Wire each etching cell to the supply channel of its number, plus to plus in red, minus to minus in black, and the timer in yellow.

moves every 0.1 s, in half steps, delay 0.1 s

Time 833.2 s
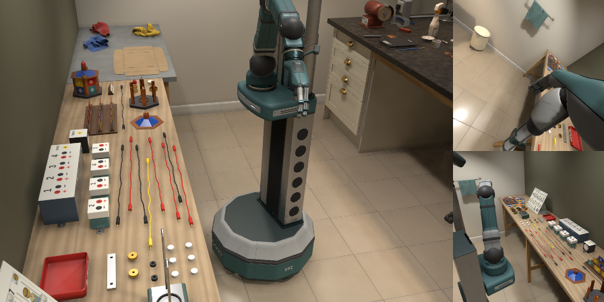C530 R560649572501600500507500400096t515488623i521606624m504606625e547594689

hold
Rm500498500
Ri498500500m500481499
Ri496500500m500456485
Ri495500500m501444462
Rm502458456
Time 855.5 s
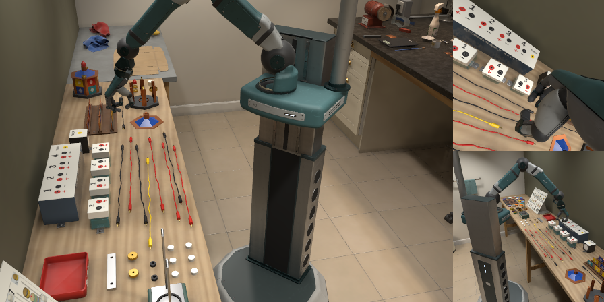C530 R411680627539592497408539511010t518530606i518565608m506543574e485565619

hold
hold
hold
hold
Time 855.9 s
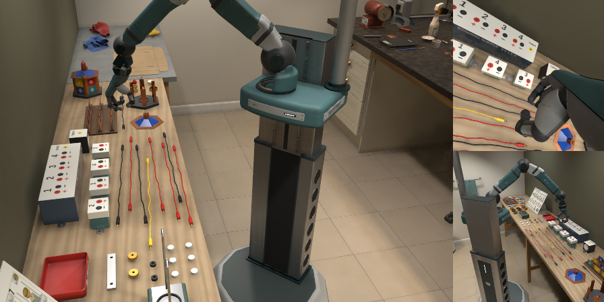C530 R411680628542590494411543514010t518530606i518565608m506543574e484565620

hold
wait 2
R492504507498514509500
R483506512498526519500
R479508514496530525500
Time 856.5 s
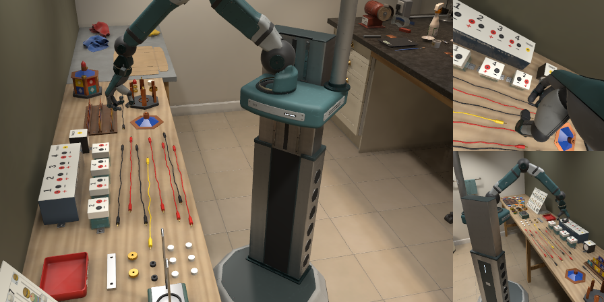C530 R409681629536593489410537522010t518530606i518565608m506543574e485565620

R476508515496530525500
R476508515495530524500
R478508516493530525500
R478508516493528525500
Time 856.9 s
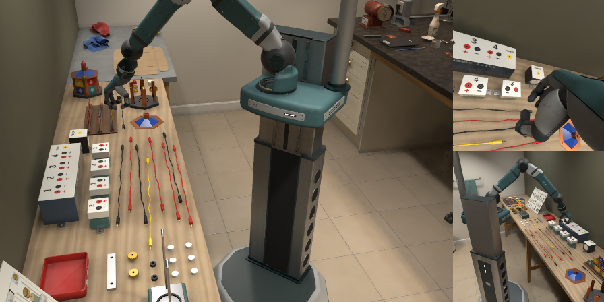C530 R403683631515597480411522541010t518530606i518565608m506543574e485564622

R479508514492528524500
R478508513491528526500
R476508515489528527500
R478508516489526527500
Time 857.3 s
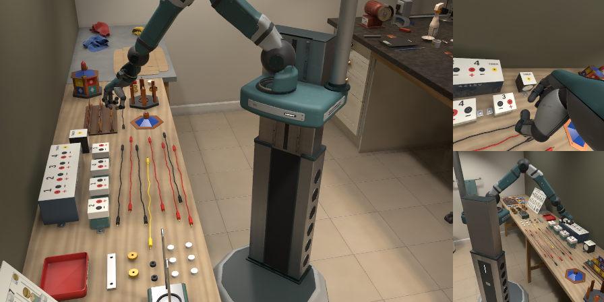C530 R398684634492596472418510557010t518530606i518565608m506543574e484566623

R478508516488526526500
R476508515488524526500
R476510515487524528500
R476510515485524529500
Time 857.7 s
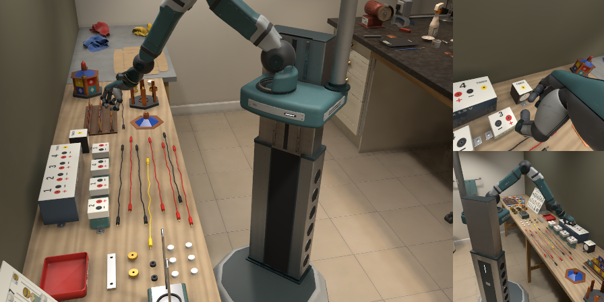C530 R392686637469589467429501570010t518530606i518565608m506543574e482569625

R476510515484522528500
R476508515484520528500
R478508516485518526500
R487506510490512517500
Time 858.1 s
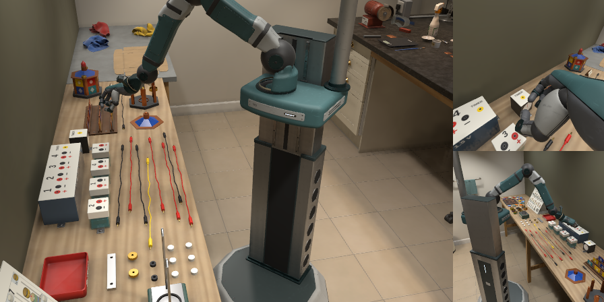C530 R386687640447576463441497580010t518530606i518565608m506543574e478575627

R495502504
hold
hold
R538482489505496496500
